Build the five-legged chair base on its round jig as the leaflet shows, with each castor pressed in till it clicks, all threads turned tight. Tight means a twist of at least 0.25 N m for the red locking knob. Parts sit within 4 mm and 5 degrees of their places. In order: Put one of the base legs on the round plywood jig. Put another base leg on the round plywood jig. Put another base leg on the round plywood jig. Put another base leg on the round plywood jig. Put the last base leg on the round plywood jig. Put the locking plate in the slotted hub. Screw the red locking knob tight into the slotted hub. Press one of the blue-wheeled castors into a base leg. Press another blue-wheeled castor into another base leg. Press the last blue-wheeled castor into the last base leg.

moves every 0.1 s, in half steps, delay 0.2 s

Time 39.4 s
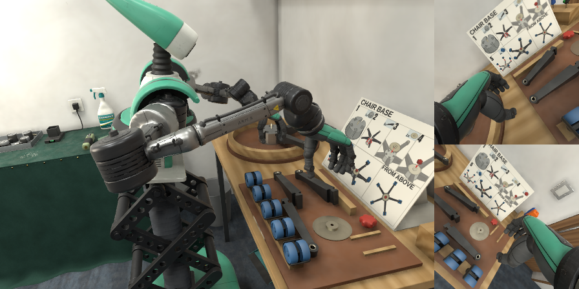C524 R559592411500600500591500542049t515515624i521579625m504579625r487580622l472581609e459559375 L546621513502599488400501494050t515485624i521421625m504421625r488420622l473419609e500595598

L524530393496496499500e535514403
L523534400496496499500e524512410
L520540411496496499500e515514421
L513544438
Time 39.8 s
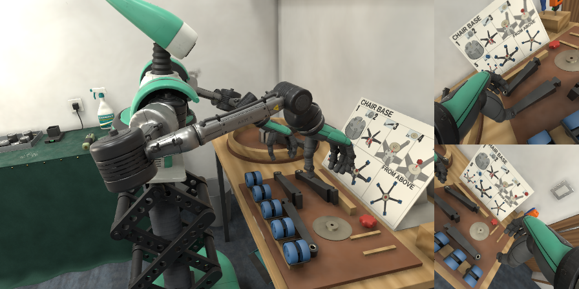C524 R559592411500600500591500542049t515515624i521579625m504579625r487580622l472581609e459558375 L550627490502599485400501491050t515485624i521421625m504421625r488420622l473419609e509598577

L508544469
L504532491498500499500
L500518500
hold
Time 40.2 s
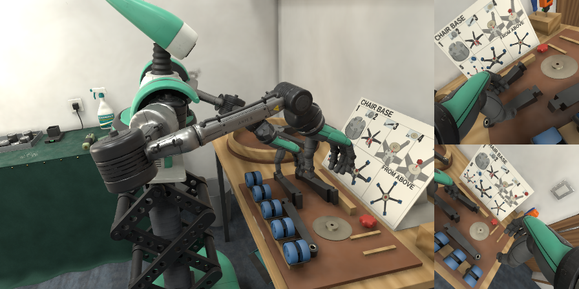C524 R559592410500600500591500542049t515515624i521579625m504579625r487580622l472581609e459559375 L553636476502599484401501489050t515485624i521421625m504421625r488420622l473419609e511601565

hold
hold
L498524499498500501500t500495500i500505500m500505500r500505500l500504500
L495548497497502503500
